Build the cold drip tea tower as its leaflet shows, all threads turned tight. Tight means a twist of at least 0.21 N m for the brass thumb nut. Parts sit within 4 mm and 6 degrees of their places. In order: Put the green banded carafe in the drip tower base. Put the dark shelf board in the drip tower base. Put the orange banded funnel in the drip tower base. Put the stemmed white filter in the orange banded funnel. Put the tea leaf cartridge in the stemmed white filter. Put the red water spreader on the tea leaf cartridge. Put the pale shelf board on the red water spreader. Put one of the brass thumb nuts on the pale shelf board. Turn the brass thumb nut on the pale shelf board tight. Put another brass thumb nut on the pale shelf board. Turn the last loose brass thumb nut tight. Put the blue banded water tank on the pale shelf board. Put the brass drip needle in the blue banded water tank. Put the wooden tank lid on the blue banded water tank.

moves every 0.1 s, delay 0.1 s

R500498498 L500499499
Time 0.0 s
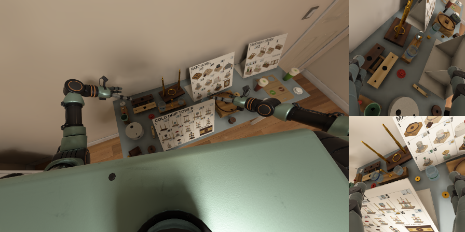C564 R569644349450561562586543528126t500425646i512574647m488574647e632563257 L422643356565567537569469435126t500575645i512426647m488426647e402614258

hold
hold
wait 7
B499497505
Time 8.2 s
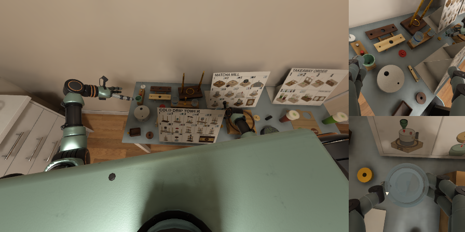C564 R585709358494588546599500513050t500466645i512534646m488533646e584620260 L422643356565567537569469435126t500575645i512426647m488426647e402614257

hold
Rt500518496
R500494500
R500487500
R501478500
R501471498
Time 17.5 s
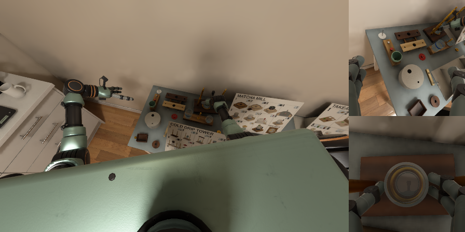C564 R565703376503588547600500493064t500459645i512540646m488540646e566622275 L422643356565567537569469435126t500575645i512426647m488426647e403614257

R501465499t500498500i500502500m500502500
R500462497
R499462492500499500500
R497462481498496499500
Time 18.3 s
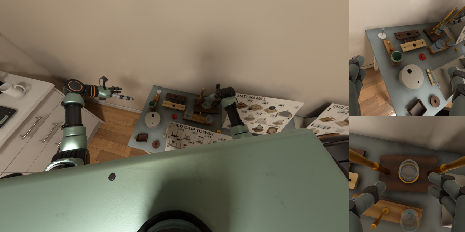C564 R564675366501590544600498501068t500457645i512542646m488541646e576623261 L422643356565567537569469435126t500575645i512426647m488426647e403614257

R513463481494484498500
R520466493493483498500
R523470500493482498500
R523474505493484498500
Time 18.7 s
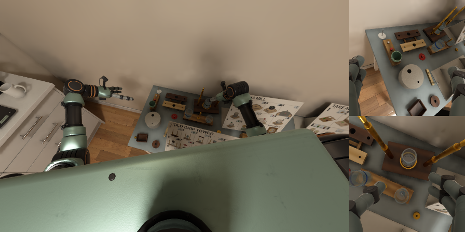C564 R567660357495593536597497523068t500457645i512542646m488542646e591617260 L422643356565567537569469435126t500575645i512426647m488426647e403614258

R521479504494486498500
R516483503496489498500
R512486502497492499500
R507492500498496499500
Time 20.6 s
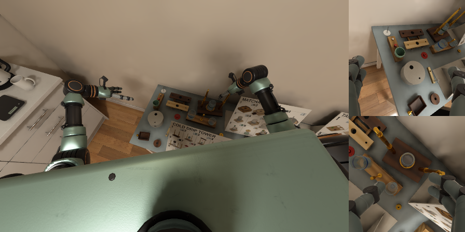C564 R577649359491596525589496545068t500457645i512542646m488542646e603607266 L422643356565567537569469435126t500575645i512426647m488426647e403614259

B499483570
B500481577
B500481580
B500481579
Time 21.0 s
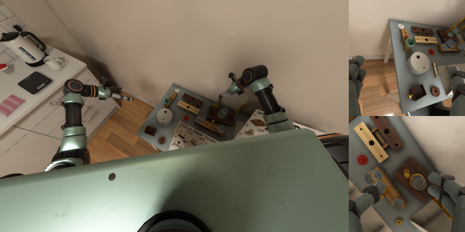C564 R577649359491596525589496546068t500457645i512542646m488542646e603607266 L422643356565567537569469435126t500575645i512426647m488426647e402614260

B500481577
B500482572
B500484566
B500486557
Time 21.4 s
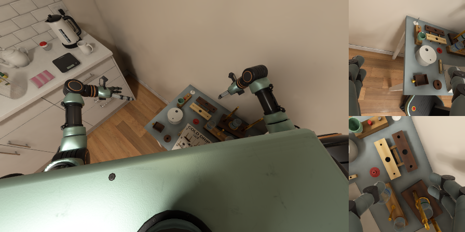C564 R577649359491596525589497545068t500457645i512542646m488542646e602607269 L422643356565567537569469435126t500575645i512426647m488426647e402614257

B500489546
B499492532
B499496519
hold
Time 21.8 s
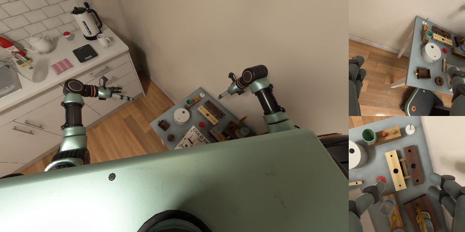C564 R577649359491596525589497545068t500457645i512542646m488542646e602607268 L422643356565567537569469435126t500575645i512426647m488426647e402614257

hold
hold
hold
hold
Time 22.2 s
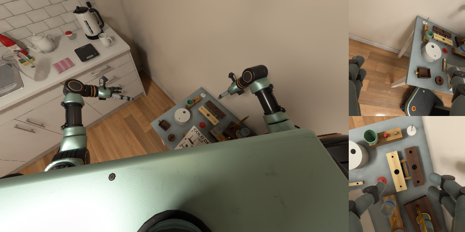C564 R577649359491596525589496545068t500457645i512542646m488542646e603607269 L422643356565567537569469435126t500575645i512426647m488426647e403614257

hold
hold
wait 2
R500503499e498505501 L500504499e501504502
R500511499e498513501 L500512499e501512502
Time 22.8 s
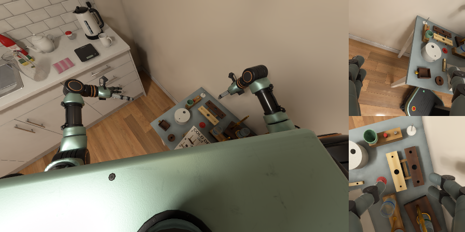C564 R577649359491596525589496546068t500457645i512542646m488542646e603608269 L422643356565567537569469435126t500575645i512426647m488426647e402615257

R500520499e498521501 L500520499e501519501
R500526499e497525500 L500525499e501523501
R500525499e497525500 L500525499e501522501
R500524499e498524500 L500524499e501522501
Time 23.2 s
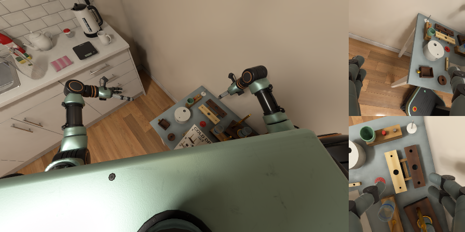C564 R577650359491596525589497546068t500457645i512542646m488542646e602608268 L422644356565567537569469435126t500575645i512426647m488426647e403614257

R500518499e500522502 L499518498e500521501
R500510498e501517503 L499510498e498517502
R500502499
L500499499
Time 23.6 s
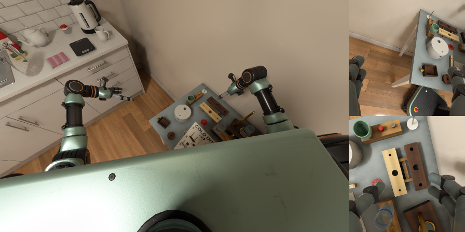C564 R577650359491596525589497545068t500457645i512542646m488542646e602607268 L422643356565567537569469435126t500575645i512426647m488426647e402614257

hold
hold
R500501499
R502507505499496500500
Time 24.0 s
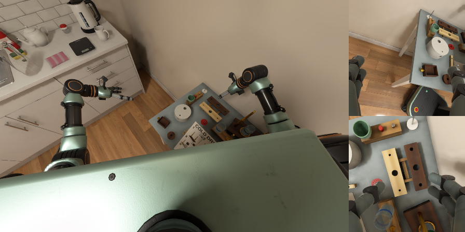C564 R577649359491596525589496545068t500457645i512542646m488542646e602607269 L422643356565567537569469435126t500575645i512426647m488426647e402614257

R504514511498492500500
R506521516498489500500
R507528518497487500500
R507535517498488500500
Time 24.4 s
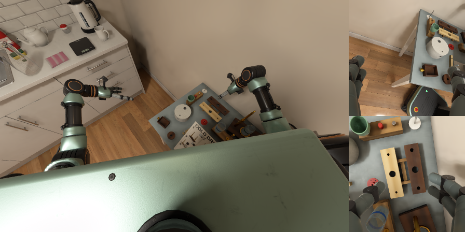C564 R579655363489597522584498554068t500457645i512542646m488542646e598609273 L422643356565567537569469435126t500575645i512426647m488426647e402614257

R506540515498490500500
R504544509
R502545504500498500500
R501542500
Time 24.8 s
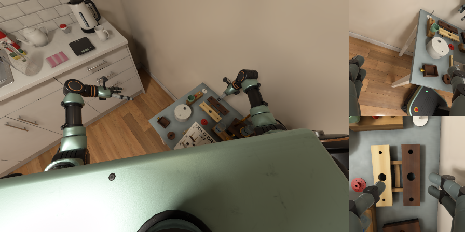C564 R581671370485598516576501565068t500457645i512542646m488542646e589611280 L422643356565567537569469435126t500575645i512426647m488426647e402614257

R500536500
R500528499
R500521499
R500511499
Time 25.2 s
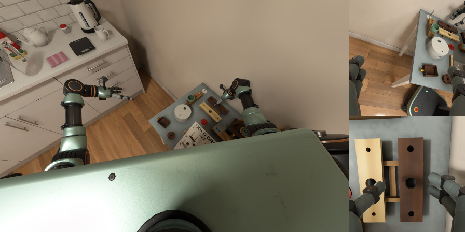C564 R581687370485598516576501565068t500457645i512542646m488542646e584613283 L422643356565567537569469435126t500575645i512426647m488426647e402614257

hold
hold
hold
R507502497500502500500
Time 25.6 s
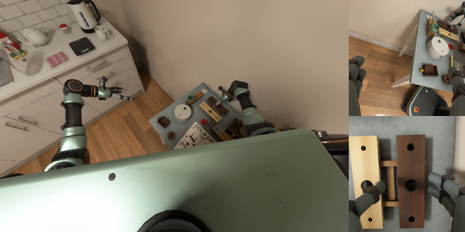C564 R581690370485597517576500565068t500457645i512542646m488542646e583613283 L422643356565567537569469435126t500575645i512426647m488426647e402614257

R512506496501503500500t500503500i500497500m500497500
R510514496501503500500t500505500i500496500m500496500
R504520498t500503500i500497500m500497500
R501519499t500506500i500496500m500495500
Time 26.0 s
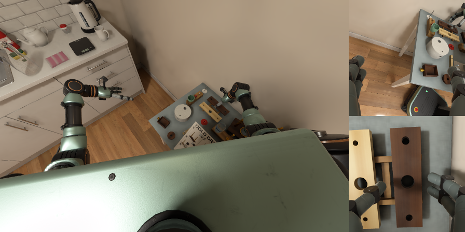C564 R584693369486597518578500563064t500459645i512540646m488540646e584613283 L422643356565567537569469435126t500575645i512426647m488426647e402614257

R499513499t500500501i500499500m500500501
R499507499t500499500m500501500
Ri500501500
hold
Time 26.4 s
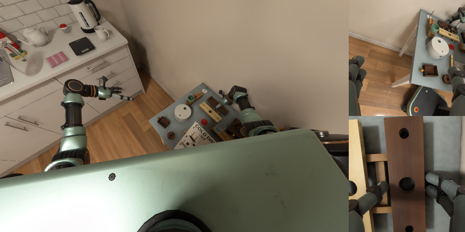C564 R584700369486597518578500563060t500461646i512537646m488538647e581613285 L422643356565567537569469435126t500575645i512426647m488426647e402614257

hold
Rt500504500i500496500m500496500 L500499499
Rt500505500i500495500m500495500
Rt500505500i500495500m500495500
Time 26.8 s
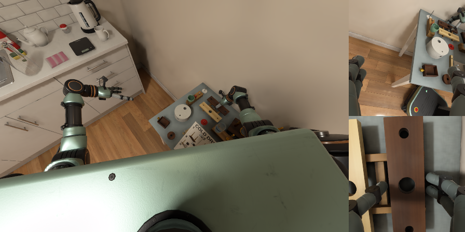C564 R584700369486597518578500563060t500461645i512537646m488538646e581613286 L422643356565567537569469435126t500575645i512426647m488426647e402614257

Rt500505500i500495500m500495500
Rt500505500i500500501m500495500
Ri500497500m500497500
Rt500515497i500488498m500490498
Rt500524493i500480495m500481496
Rt500527491i500478494m500478495
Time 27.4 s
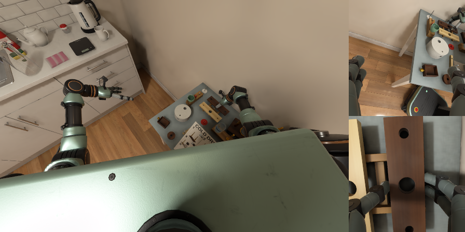C564 R584700369486597518578500563048t500467645i512533647m488533647e581613285 L422643356565567537569469435126t500575645i512426647m488426647e402614257

Rt500528490i500477494m500477494
hold
Ri500477494
hold
R500497499
R500489499
R500479499
R500469499
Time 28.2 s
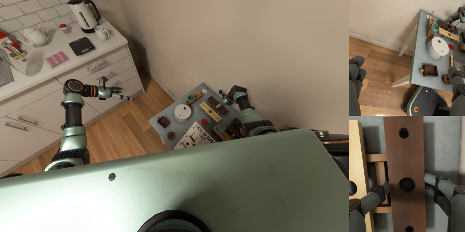C564 R584699369486597518578500563048t500468645i512533647m488533646e582613285 L422643356565567537569469435126t500575645i512426647m488426647e402614257

R500462499
R500453499
R500447499
R498443497
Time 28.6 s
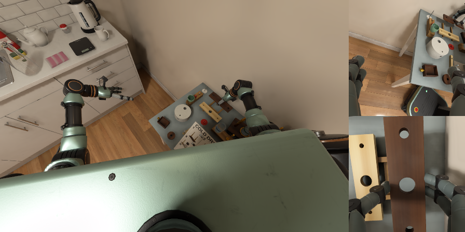C564 R584681369486597518578499563048t500468645i512533647m488533646e589612279 L422643356565567537569469435126t500575645i512426647m488426647e402614257

R494442493499499500500
R488445486499497500500
R483447480500496501500
R479450476500495501500
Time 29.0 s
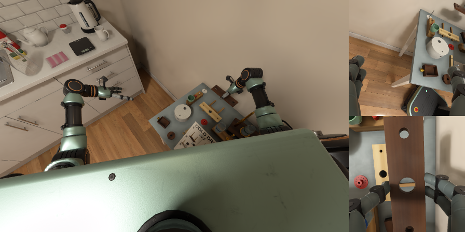C564 R582661367486597518577499564048t500468645i512533647m488533646e595609277 L422643356565567537569469435126t500575645i512426647m488426647e402614257

R477451473500495501500
R478456475500495501500
R481461478500496501500
R485469482500497501500
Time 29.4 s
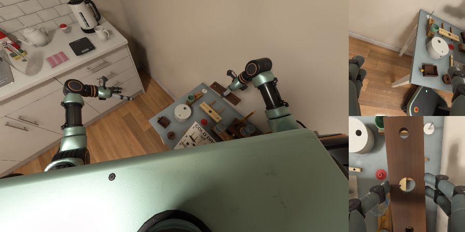C564 R573641357485597518573499569048t500468645i512533647m488533646e604605273 L422643356565567537569469435126t500575645i512426647m488426647e402614257

R489477486500497501500
R494488492
R498494497
R499498499499500500500
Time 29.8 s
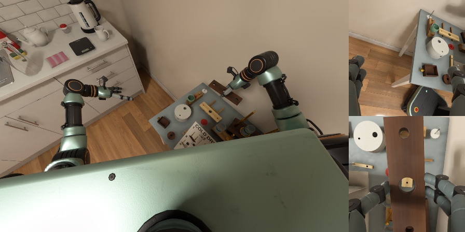C564 R568632351483597517570499572048t500468645i512533647m488533646e608602272 L422643356565567537569469435126t500575645i512426647m488426647e402614257

hold
hold
hold
B494497500
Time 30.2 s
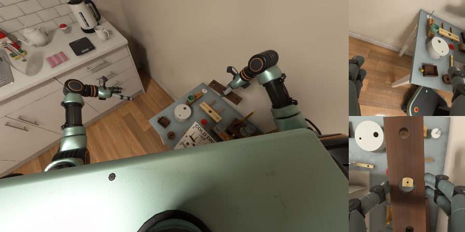C564 R568632351483597516570500572048t500468645i512533647m488533646e607602273 L422643356565567537569469435126t500575645i512426647m488426647e402614257

B485490501
B473483502
B463476503
B454471503
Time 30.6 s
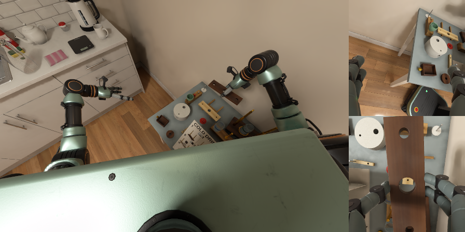C565 R569632350484597516570500572048t500468645i512533647m488533646e609602270 L422644355565567536569468435126t500575645i512426647m488426647e404614255

B449467503
B444464503
B443464503
B444465503
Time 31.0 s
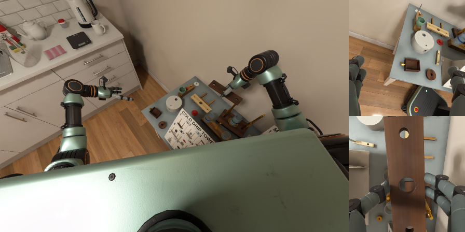C564 R568632351483597516570500572048t500468645i512533647m488533646e607602273 L422643356565567537569469435126t500575645i512426647m488426647e402614257

B448467503
B456471503
B463476502
B473483502
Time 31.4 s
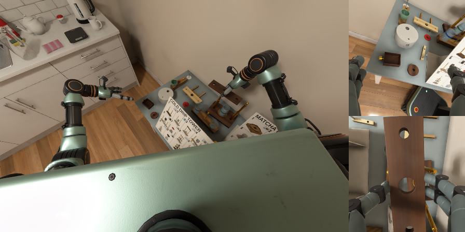C564 R568632352483597517570500572048t500468645i512533647m488533646e606602274 L421642356565567537569469435126t500575645i512426647m488426647e402614259

B483490501
R497499501
hold
hold
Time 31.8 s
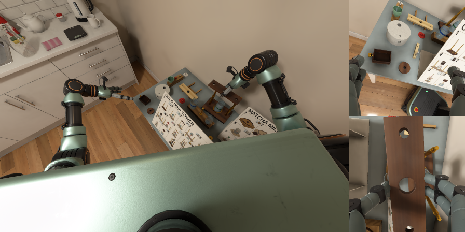C564 R568632352483597517570500572048t500468645i512533647m488533646e605603274 L421642357565567537569469435126t500575645i512426647m488426647e401614259

hold
hold
hold
hold
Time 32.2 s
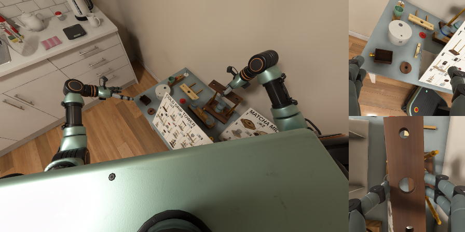C564 R568632351483597516570500572048t500468645i512533647m488533646e607602272 L422643356565567537569469435126t500575645i512426647m488426647e403614257

hold
hold
hold
R506503502500498500500
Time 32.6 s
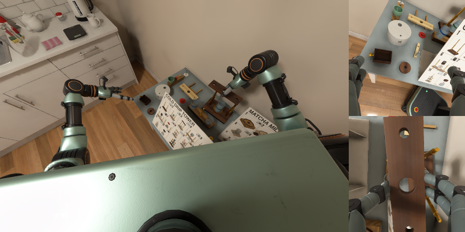C564 R568632352483597516570500572048t500468645i512533647m488533646e607602273 L422643356565567537569469435126t500575645i512426647m488426647e402614258

R513508503500496500500
R516509504500496500500
R513508504500496499500
R508504503
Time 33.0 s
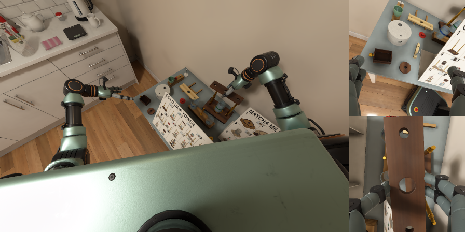C564 R572635353483597515567500574048t500468645i512533647m488533646e608601272 L422643356565567537569469435126t500575645i512426647m488426647e402614257

hold
hold
hold
hold
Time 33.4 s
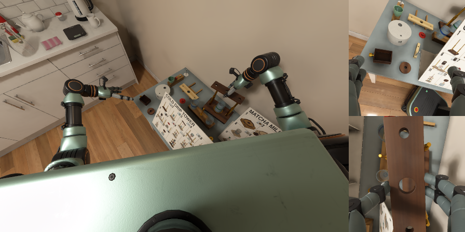C564 R574636354483597515565500576048t500468645i512533647m488533646e608601272 L422643356565567537569469435126t500575645i512426647m488426647e402614257

R500499498
R500499498
R500499498
hold
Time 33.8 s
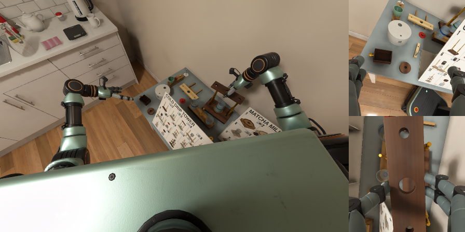C564 R574636354483597515565500576048t500468645i512533647m488533646e608600272 L422643356565567537569469435126t500575645i512426647m488426647e402614257

hold
R509500504500501500500
R519503511500502500500
R521503513500502501500
R517503510500502500500
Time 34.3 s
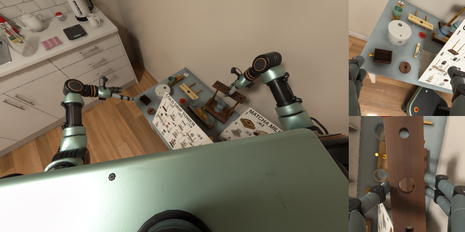C564 R578637356483597515566500575048t500468645i512533647m488533646e610599273 L422643356565567537569469435126t500575645i512426647m488426647e402614257

R511501506
hold
hold
hold
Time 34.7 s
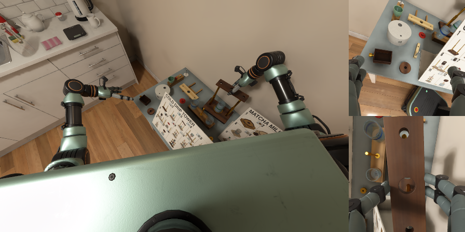C564 R583638359484597515567500574048t500468645i512533647m488533646e610598274 L422643356565567537569469435126t500575645i512426647m488426647e402614257

hold
R499499498
hold
R499503498
R499507499
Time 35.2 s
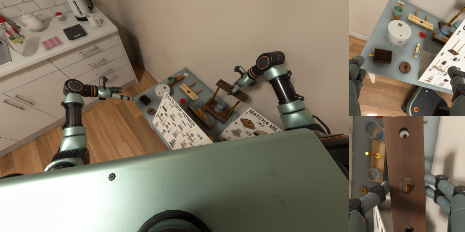C564 R582638359484597515568500574048t500468645i512533647m488533646e610598274 L422643356565567537569469435126t500575645i512426647m488426647e402614257

R499510499
R500510499
R500508498
R500506499
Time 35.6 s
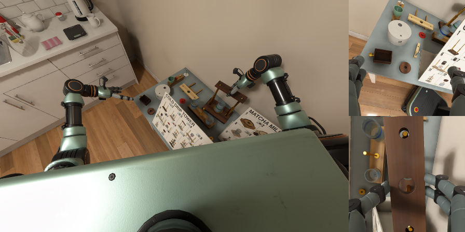C564 R582643359484598515568500574048t500468645i512533647m488533646e608601273 L422643356565567537569469435126t500575645i512426647m488426647e402614257

R500504499
R500503499
R500502498
R499502498
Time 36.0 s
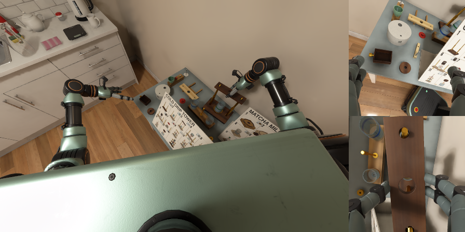C564 R582644359484597515567500574048t500468645i512533647m488533646e607601273 L422643356565567537569469435126t500575645i512426647m488426647e402614257

R499502499
R500503499
R500505498500500501500
R499504498
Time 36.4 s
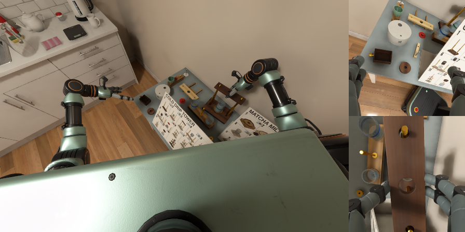C564 R582646359484597515567500574048t500468645i512533647m488533647e607602273 L422643356565567537569469435126t500575645i512426647m488426647e402614257

hold
hold
hold
R500500498
R500503499
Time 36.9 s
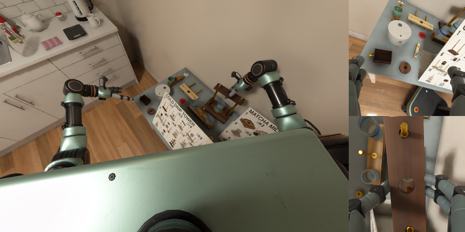C564 R582647359483597515568500574048t500468645i512533647m488533646e606602272 L422643356565567537569469435126t500575645i512426647m488426647e402614257

R500506499
R499509499
R500513498
R500516499
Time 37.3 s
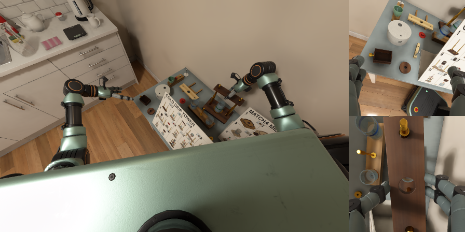C564 R582650359483597515567500574048t500468645i512533647m488533646e606603272 L422643356565567537569469435126t500575645i512426647m488426647e402614257

R499518499
R499519499
R500519499
R500520498
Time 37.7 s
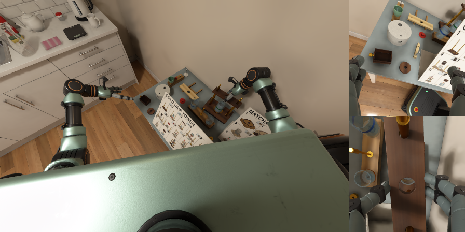C564 R582658359483597515567500574048t500468645i512533647m488533646e602606271 L422643356565567537569469435126t500575645i512426647m488426647e402614257

R500519498
R500519499
R499516499
R499512499
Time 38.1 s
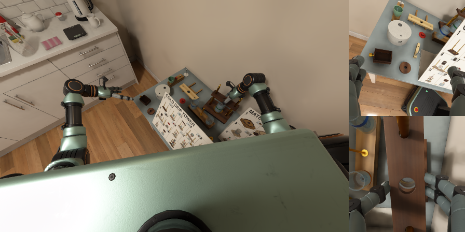C564 R582666359483597515568500574048t500468645i512533647m488533646e599609271 L422643356565567537569469435126t500575645i512426647m488426647e402614257

R500507498
hold
hold
Rt500521494i500483496m500483496
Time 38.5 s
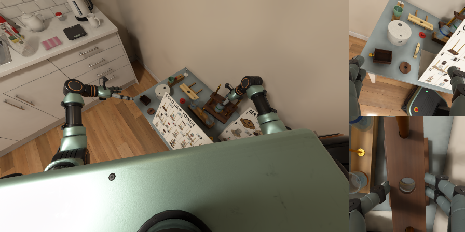C564 R582670359483597516567500574049t500468645i512533647m488533646e598610271 L422643356565567537569469435126t500575645i512426647m488426647e402614257

Rt500507498i500494499m500494499
Rt500499500i500501500m500501500
Rt500498500i500502500m500502500
Rt500497500i500503500m500503500
R500500499t500496500i500504500m500503500
Rt500493500i500507500m500507500
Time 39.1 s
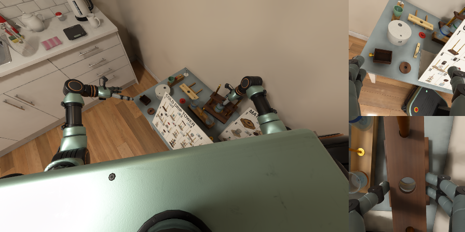C564 R582670359483597515567500574054t500465645i512536647m488536647e598610270 L422643356565567537569469435126t500575645i512426647m488426647e402614257

Ri500505500m500505500
Rm500503500
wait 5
R500498500
hold
